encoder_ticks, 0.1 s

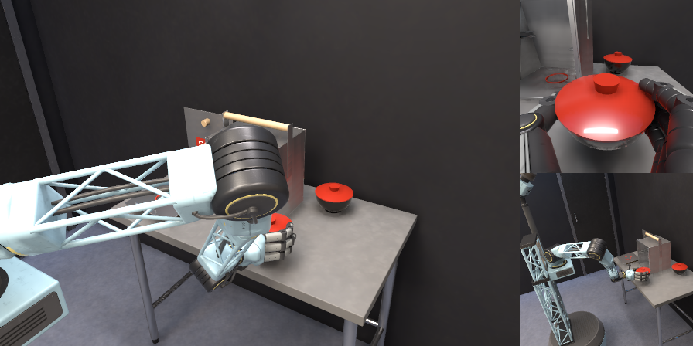R joints 57 75 34 120 -32 -69 55, 766 -191 838, 98 -3 -18, -3 -100 0, 123, tips 0 -74 176, 30 58 178, 0 72 177, -30 62 178. Torso joints 543. Base. Camera -97 -707 1561, 75 47 -46, 52 -85 -2
2691,2907,2436,3414,1687,1268,2675,123,0,-74,176,30,58,178,0,72,177,-30,62,178,543,0,0,2048

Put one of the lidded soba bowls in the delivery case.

2645,2929,2456,3431,1736,1222,2633,108,0,-58,178,30,58,178,0,54,179,-30,55,179,543,0,0,2048
